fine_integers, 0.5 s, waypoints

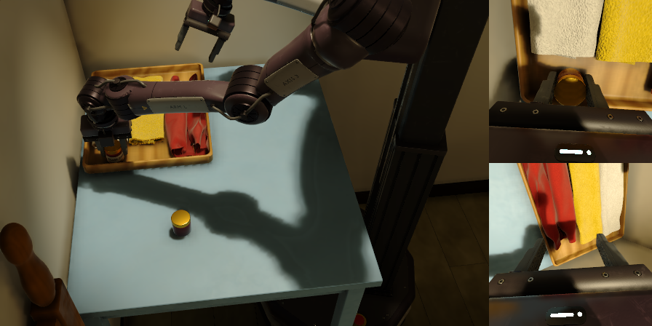R 445 -118 191, 41 12 -91, 89 15 42, 78. L 613 104 33, 4 -13 -99, -96 -27 0, 42. Base. Camera 145 962 1039, 11 -65 -75, -99 -16 0
44515,-11816,19110,18251,21905,5212,7837,61317,10429,3340,24367,-18388,1705,4202,0,0,0

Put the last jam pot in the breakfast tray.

44514,-11808,19110,18248,21905,5206,7837,61302,10428,3358,24366,-18394,1715,6402,4,-9,0
